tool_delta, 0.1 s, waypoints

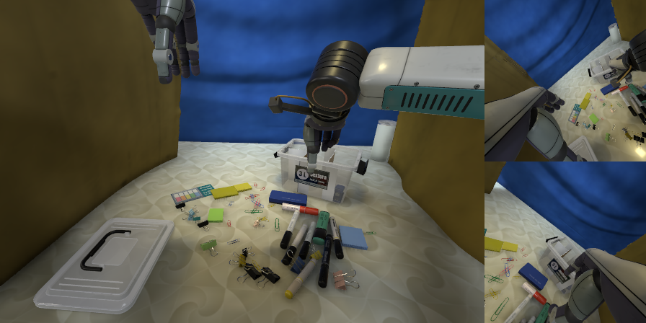R 153 197 470, 4 99 12, 25 -12 96, 35, tips 15 10 122, 16 85 123, 6 36 86, -9 31 78, -18 32 70. L -87 10 347, 0 100 0, -8 0 -100, 93, tips 15 10 122, 21 -103 119, 4 -105 123, -13 -106 119, -28 -102 98. Camera 373, 0 40 92, 100 0 0

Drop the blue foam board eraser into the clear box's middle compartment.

R544534554496499506501t500499500i500501500m500500500r500500500l500500501 L500500500
